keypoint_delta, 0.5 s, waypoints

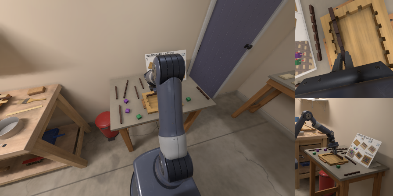R 94 593 610, 34 91 22, 27 13 -95, 11. Base. Camera 653, 0 73 68, 100 0 0

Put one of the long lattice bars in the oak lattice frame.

R499507500504501488498498510 B500500500
